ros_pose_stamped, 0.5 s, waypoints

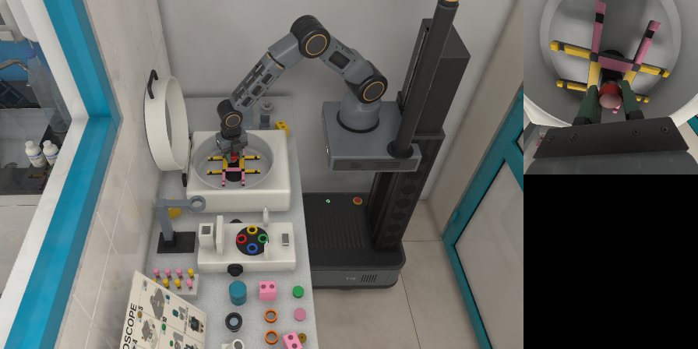R 517 163 133, 0 1 -100, -90 -44 0, 33. Base. Camera 417 1229 1228, 0 -67 -75, -100 1 0
pose: {position: {x: 0.5171, y: 0.1625, z: 0.1331}, orientation: {x: -0.849, y: 0.528, z: 0.003, w: 0.002}}
gripper: {position: 0.0325}
base: {forward: 0.0000, left: 0.0000, turn_left: 0.000}

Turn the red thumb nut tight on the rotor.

pose: {position: {x: 0.5184, y: 0.1624, z: 0.1336}, orientation: {x: -0.424, y: 0.906, z: -0.003, w: -0.001}}
gripper: {position: 0.0008}
